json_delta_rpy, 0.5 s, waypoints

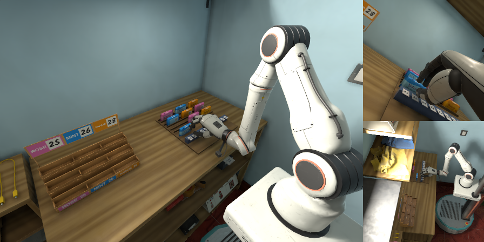R 606 -37 901, 71 9 -69, 69 9 72, 13, tips 21 49 177, 33 84 178, 9 84 178, -14 57 94, -30 56 84. Base. Camera 56 459 1493, 65 -48 -59, -57 -82 4

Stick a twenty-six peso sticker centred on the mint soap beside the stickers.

{"arm": {"position": {"x": -34.8, "y": -6.3, "z": -15.0}, "rotation": {"roll": 1.1, "pitch": -9.7, "yaw": -0.6}, "thumb": {"thumb_x": 0.1, "thumb_y": 0.0, "thumb_z": -0.5}, "index": {"index_x": 0.4, "index_y": -0.4, "index_z": -0.3}, "middle": {"middle_x": 0.1, "middle_y": -0.2, "middle_z": -0.3}, "ring": {"ring_x": 0.4, "ring_y": -0.1, "ring_z": -0.7}, "little": {"little_x": -0.2, "little_y": 0.2, "little_z": -0.6}}, "base": {"forward": 0.1, "left": -0.3, "turn_left": 0.0}}
